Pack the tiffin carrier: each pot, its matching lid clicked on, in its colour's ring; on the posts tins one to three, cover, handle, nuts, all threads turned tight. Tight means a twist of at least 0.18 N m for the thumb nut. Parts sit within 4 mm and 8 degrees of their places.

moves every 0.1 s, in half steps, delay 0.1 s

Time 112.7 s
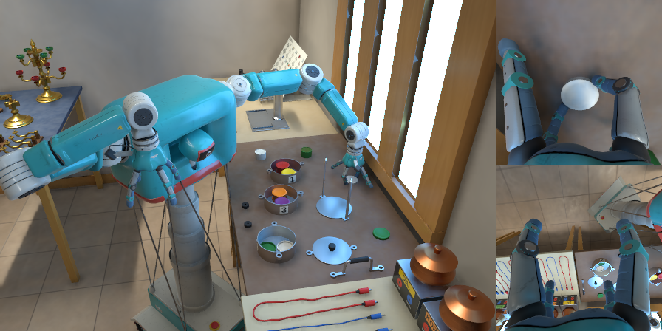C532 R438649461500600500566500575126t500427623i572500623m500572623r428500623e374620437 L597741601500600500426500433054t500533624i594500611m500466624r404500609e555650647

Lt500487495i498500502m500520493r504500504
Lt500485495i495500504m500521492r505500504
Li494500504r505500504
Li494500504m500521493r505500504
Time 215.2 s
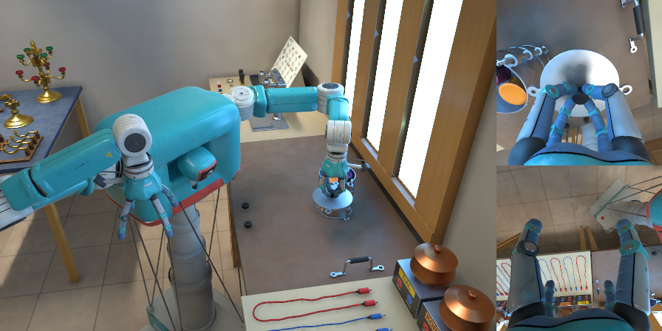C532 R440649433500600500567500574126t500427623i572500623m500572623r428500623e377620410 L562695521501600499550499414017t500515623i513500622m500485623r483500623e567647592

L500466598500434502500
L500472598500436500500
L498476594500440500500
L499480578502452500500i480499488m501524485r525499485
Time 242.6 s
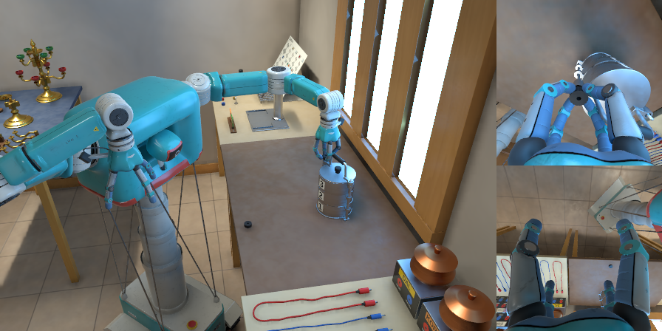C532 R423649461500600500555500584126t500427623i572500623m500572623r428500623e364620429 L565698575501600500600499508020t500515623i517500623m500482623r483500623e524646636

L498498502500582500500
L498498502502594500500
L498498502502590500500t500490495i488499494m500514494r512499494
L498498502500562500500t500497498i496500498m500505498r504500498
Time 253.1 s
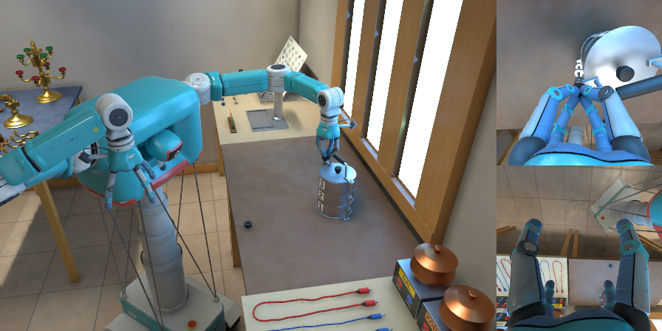C532 R423649461500600500555500584126t500427623i572500623m500572623r428500623e364620429 L565695575501600499570499429007t500511624i509500623m500491622r490500623e524644636

L498510504502620502500t500498499m500496502
L498510504502618502500i504500502
L498510504502618500500t500497499
L498510506502620500500i504500502m500496502
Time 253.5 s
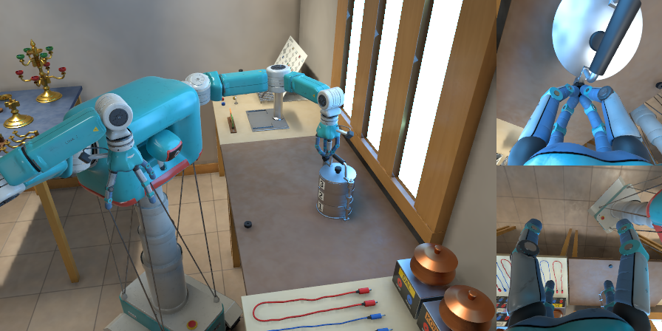C532 R423649461500600500555500584126t500427623i572500623m500572623r428500623e364620429 L565695575500600499490499400007t500511624i509500623m500491623r491500623e524645636

L500510506502620500500r497500502
L500510506502620500500t500497498i505500502m500496502
L500510506502620500500r496500502
L500510506502618500500m500495502
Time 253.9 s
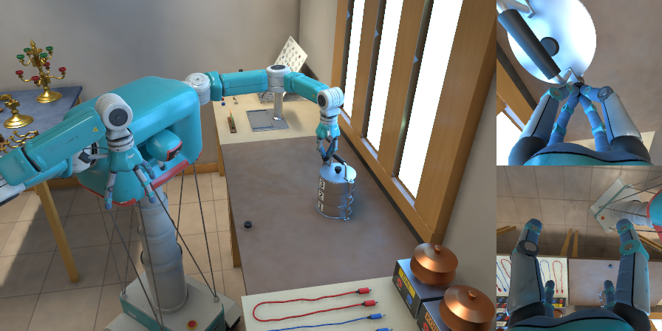C532 R423649461500600500555500584126t500427623i572500623m500572623r428500623e364620429 L565695575500600499417500444008t500511624i509500623m500490623r491500623e524645636

L500510504502620500500t500496498r495500502
L502510504502618502500
L502510504502612502500i505500502
L502510504502570500500r494500502
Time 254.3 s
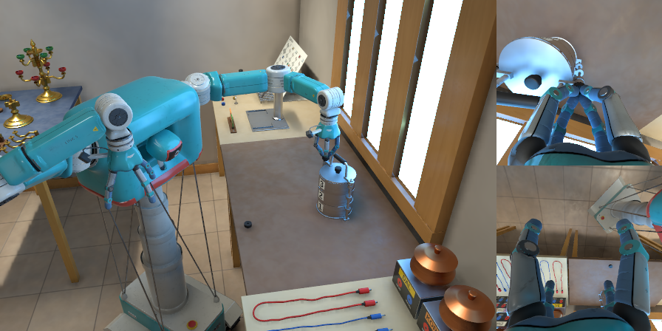C532 R423649461500600500555500584126t500427623i572500623m500572623r428500623e364620429 L565695575500600499404500527008t500511624i509500623m500490623r491500623e524645636

L502508504502528500500t500496497i506500502
Lt500495497r494500502
hold
hold
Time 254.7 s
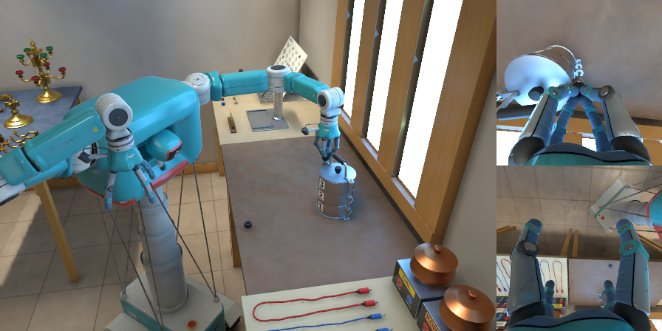C532 R423649461500600500555500584126t500427623i572500623m500572623r428500623e364620429 L565695575500600500411500546008t500511623i510500623m500490623r490500623e524645636

L500498502500494500500
L500490504500482500500r495500502
L500490502500446500500t500498500m500496502r496500502
L500492500500406500500t500502502i498500500m500501500r502500500
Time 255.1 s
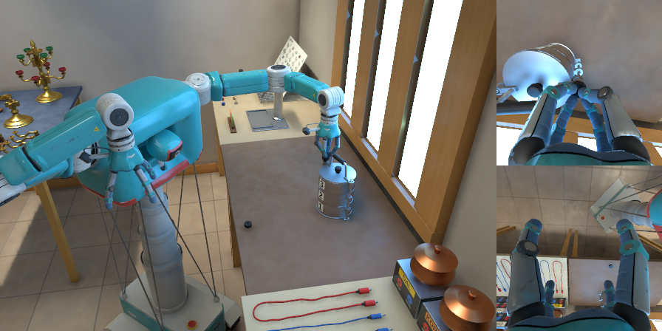C532 R424649461500600500555500584126t500427623i572500623m500572623r428500623e364620429 L565694576500600500407500536007t500507621i514500624m500486625r486500624e524645636

L498496500500388500500t500503502i496500499m500503499r504500499
L498498500500384500500t500503501m500504498e500492500
L498498500500384500500
L500496502500384500500
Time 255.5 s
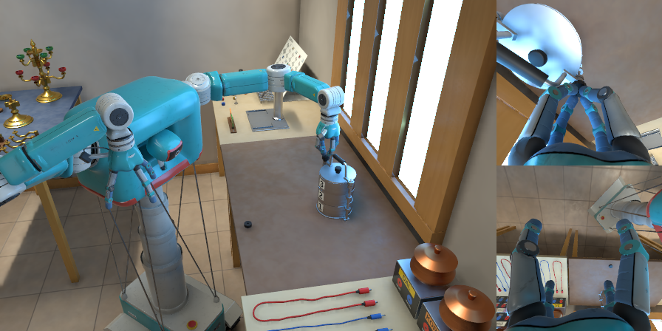C532 R423649461500600500555500584126t500427623i572500623m500572623r428500623e364620429 L565694576500600500411500455008t500510623i512500624m500489624r489500624e524644636

L500496502498384500500
L498498502498382500500
L498498502500384500500
L498496500500384500500
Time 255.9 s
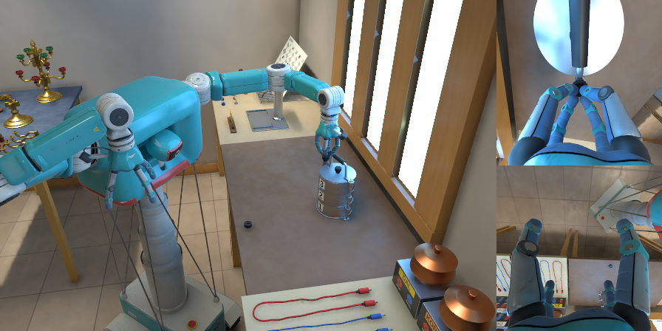C532 R423649461500600500555500584126t500427623i572500623m500572623r428500623e364620429 L565694576500600500467499406008t500510623i511500624m500490623r489500624e524643636

L498496500500384500500
L500498500500382500500
L500498502500384500500
L498498500500384500500
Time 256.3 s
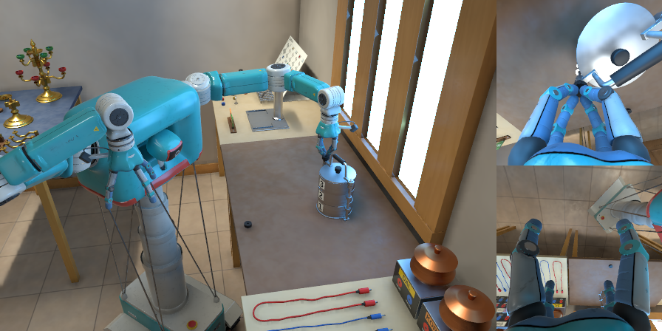C532 R423649461500600500555500584126t500427623i572500623m500572623r428500623e364620429 L565694576500600500551500414008t500510623i511500624m500490623r489500624e524643636

L498496500500384500500
L498496500500384500500
L498496502500382498500
L498498502500382498500
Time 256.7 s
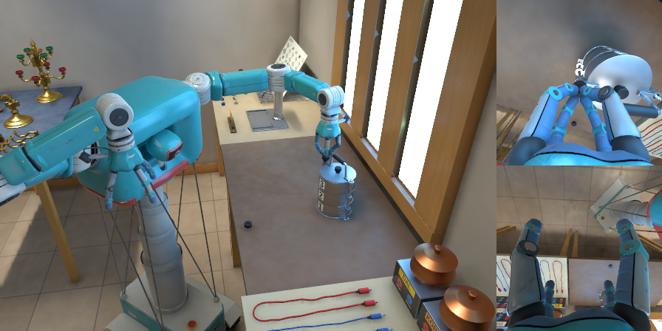C532 R423649461500600500555500584126t500427623i572500623m500572623r428500623e364620429 L565694576500600500599500483008t500510623i511500624m500490623r489500624e524643636

L500498502500384500500
L500498500498384500500
Re500502500 L498498500498384500500e500492500
L498498502500382500500
